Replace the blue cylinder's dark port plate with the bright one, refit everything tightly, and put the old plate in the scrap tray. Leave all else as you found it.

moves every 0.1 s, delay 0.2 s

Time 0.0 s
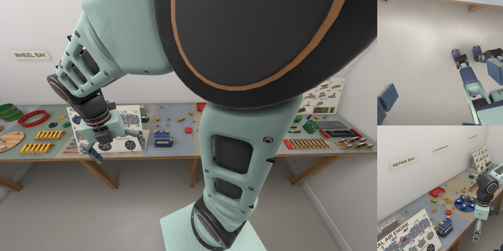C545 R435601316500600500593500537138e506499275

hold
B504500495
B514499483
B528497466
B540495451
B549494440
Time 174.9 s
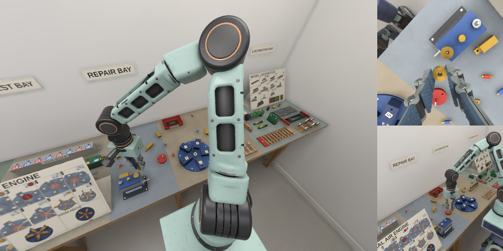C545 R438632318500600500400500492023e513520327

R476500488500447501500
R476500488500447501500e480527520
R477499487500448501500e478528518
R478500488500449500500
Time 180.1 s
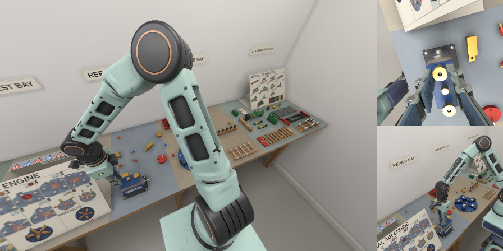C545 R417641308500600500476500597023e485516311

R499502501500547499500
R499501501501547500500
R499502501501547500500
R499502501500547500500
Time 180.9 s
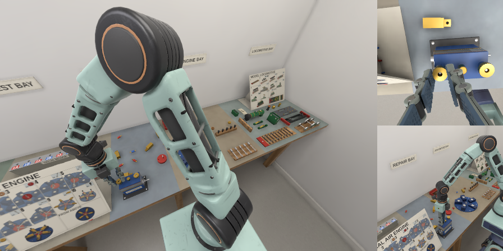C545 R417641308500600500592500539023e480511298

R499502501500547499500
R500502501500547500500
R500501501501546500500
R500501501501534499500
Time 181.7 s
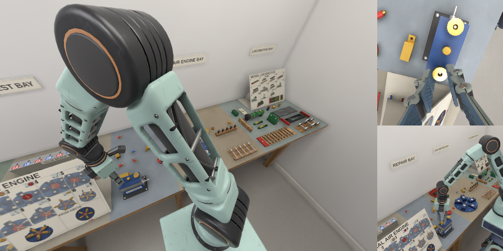C545 R417641308500600500581500441023e477510290

R500500501500494500500
R500500501500486500500
R500500500501472500500
R500499500501457500500
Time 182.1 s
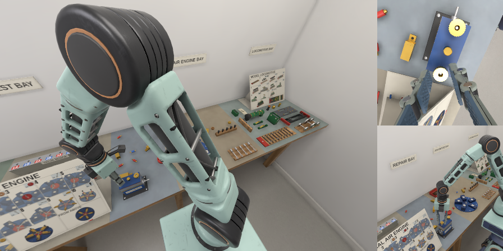C545 R417641308500600499586500449033e478510291

R500499500500449500500
R500499500500447500500
R500500500500447500500
R500500499500446500500
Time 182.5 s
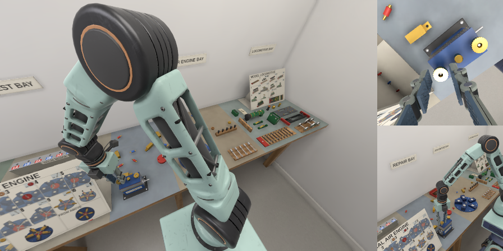C545 R417641308500600500598500518033e480510295

R500500500500447500500
R500500500500447500500e506505518
R500500500500447500500
R500500500500446500500
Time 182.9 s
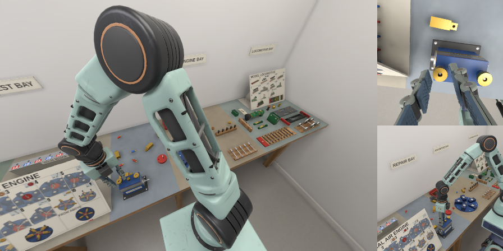C545 R417640308500600500555500583033e482512301

R500500500500447500500
R500500500500448500500
R500500500500447500500
R500500500500447500500
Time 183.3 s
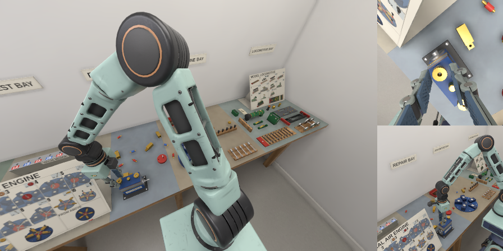C545 R417640308500600500487500599033e484514307

R500500500500447500500
R500500500500447500500e506512522
R500500500500447500500
R500500500500447500500
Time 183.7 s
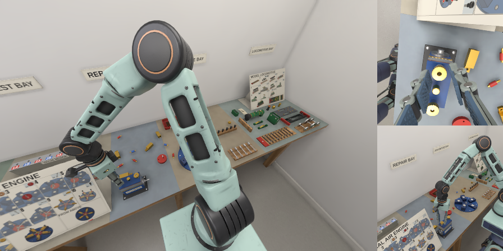C545 R417640308500600500414500551033e487518317

R500500500500447500500
R500500500500447500500
R500500500500447500500
R500500500500447500500e505519521
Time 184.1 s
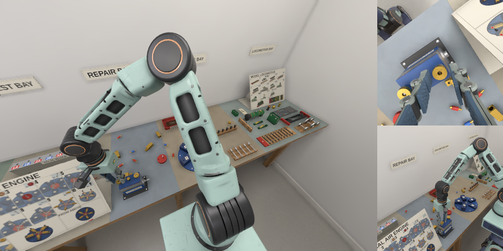C545 R417640308500600500404500474033e489524325

R500500500500447500500
R500501500499447500500
R500501500499446500500
R500501500500446500500
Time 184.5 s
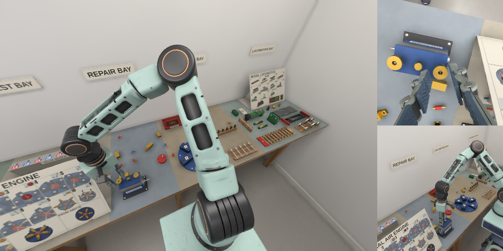C545 R417640308500600500451500413033e491532333

R500501500500459500500
R500502499500478500484
R500502500500496501500
R500501500500510500500
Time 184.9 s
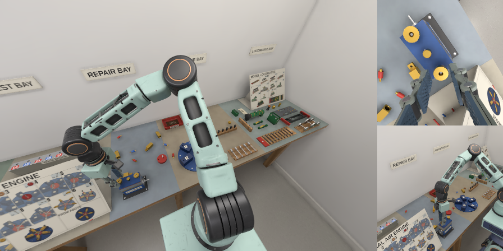C545 R417640308500600500507500400033e492538338

R500500500500527500500e499493495
R500500501500544500500
R500500501500552500500
R500500501500554499492
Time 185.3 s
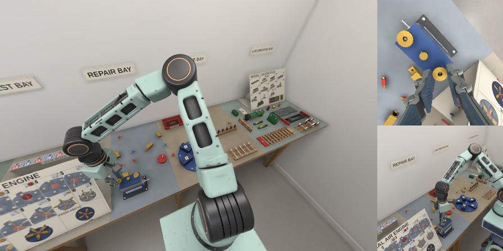C545 R417641308500600500472499404023e492535336

R500500501500554499500
R500500500501554500500e495482481
R500500500501554500500
R500500500500555499500
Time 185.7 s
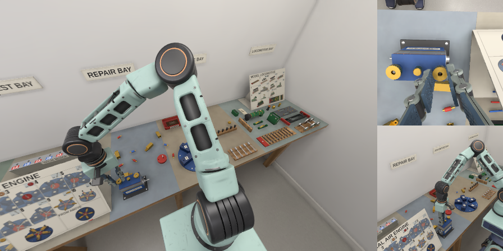C545 R417641308500600500411500454023e490527328

R500500500500554499500
R500500500501553499500
R499500500501553499500
R499500500500553500500
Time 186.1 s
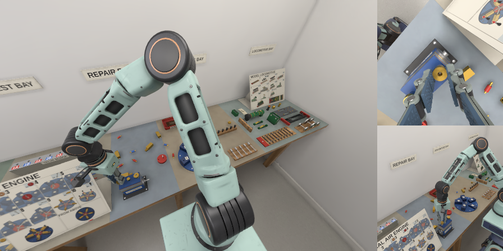C545 R417641308500600500406500534023e487520319

R499500500500554500500e495491483
R499500500500554500500
R499500500500554500500
R499500501500554500500
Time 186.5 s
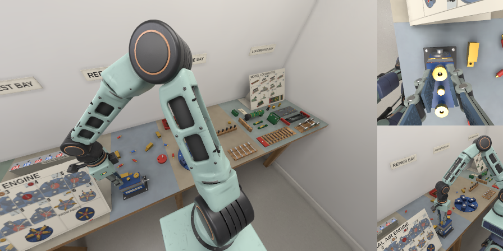C545 R417641308500600500460500592023e485515311

R499500501500553500500
R499501501500554500500
R499501501500555500500
R499501501500554499500
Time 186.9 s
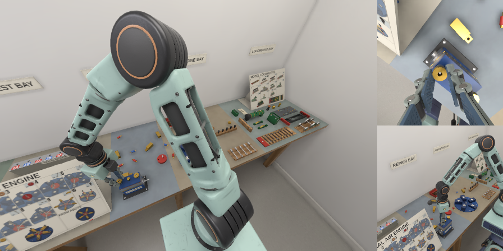C545 R417641308500600500539500592023e482512303

R499501501500553499500
R499501501500553500500e496498489
R499501501501553500500
R499501501501554500500
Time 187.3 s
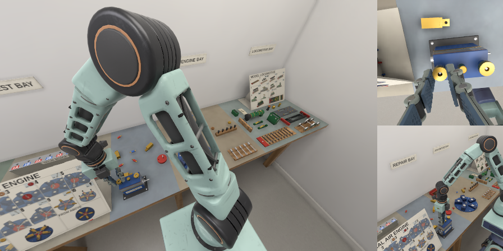C545 R417641308500600499594500535023e480511297

R500501501501554500500
R500501502500554500500
R500501502500540500500
R500501501500518500500
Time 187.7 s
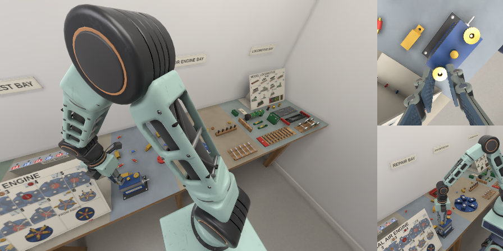C545 R417641308500600499590500456023e478510291

hold
hold
R500500501501491499510
R500499501501481500500
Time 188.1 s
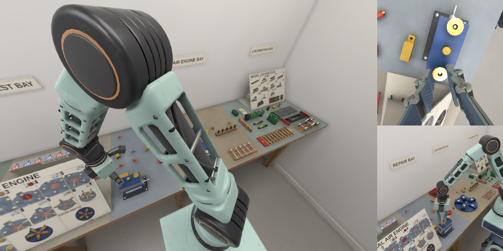C545 R417641308500600499581500441023e477510290

R500499501500465500500
R501499500500453500500
R500499500500448500500e506502515
R500500499500447500500
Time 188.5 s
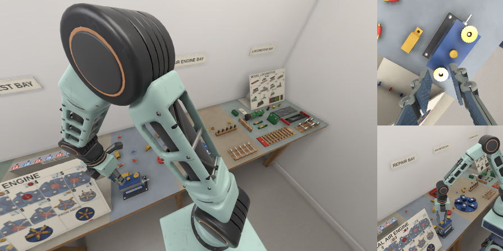C545 R417641308500600500599500486033e479510292

R500500500500446500500
R500500500500446500500
R500500500500447500500
R500500500500447500500
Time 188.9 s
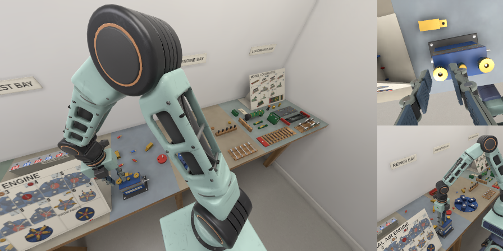C545 R417640308500600500579500562033e481511299

R500500500500447500500
R500500500500447500500e506506519
R500500500500447500500
R501501500500447500500
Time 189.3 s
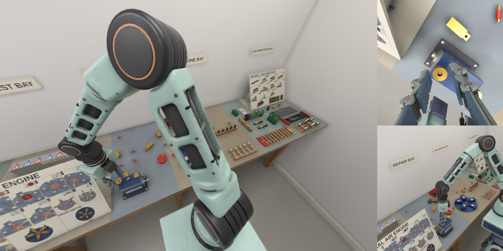C545 R417640308500600500520500598033e482512303

R500500500500447500500
R500500500500447500500
R500500501500446500500
R500500500500447500500
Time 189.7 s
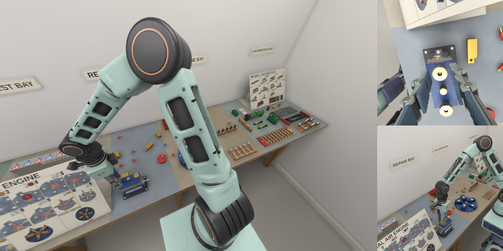C545 R417640308500600500435500576033e486516313

R500500500500447500500e507514523
R500500500500447500500
R500501500499447500500
R500500500500447500500
